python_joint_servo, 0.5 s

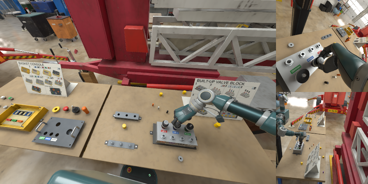R joints 81 63 -103 104 121 -69 -92, 394 -191 146, -2 0 -100, -52 85 1, 19, tips 14 29 124, 24 63 125, 6 64 125, -10 43 56, -22 41 51. Torso joints 830. Base. Camera 128 9 698, 64 13 -75, 19 -98 0
arm.servo_j([1.419, 1.094, -1.801, 1.809, 2.106, -1.200, -1.609])
arm.gripper.move(0.019)
arm.move_thumb(0.014, 0.029, 0.124)
arm.move_index(0.024, 0.063, 0.125)
arm.move_middle(0.006, 0.064, 0.125)
arm.move_ring(-0.010, 0.043, 0.056)
arm.move_little(-0.022, 0.041, 0.051)
torso.move(0.830)
base.move(0.000, 0.000, 0.000)

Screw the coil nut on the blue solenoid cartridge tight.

arm.servo_j([1.411, 1.122, -1.793, 1.829, 2.104, -1.154, -1.546])
arm.gripper.move(0.004)
arm.move_thumb(0.017, 0.041, 0.121)
arm.move_index(0.022, 0.056, 0.123)
arm.move_middle(0.006, 0.060, 0.123)
arm.move_ring(-0.010, 0.043, 0.055)
arm.move_little(-0.021, 0.041, 0.051)
base.move(0.000, 0.000, 0.001)
